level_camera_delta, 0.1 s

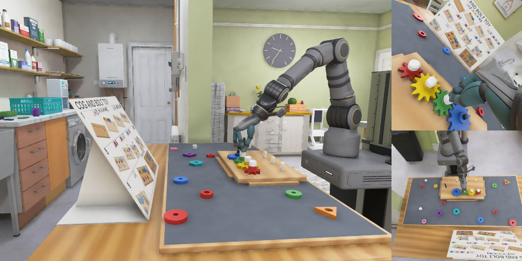R 159 183 848, -1 100 0, -100 -1 -9, 0, tips 12 36 104, 18 41 105, 3 41 105. Base. Camera 265, 0 14 99, 100 -1 0

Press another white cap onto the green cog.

R501509501500500500500t501507498i499495498m500499500
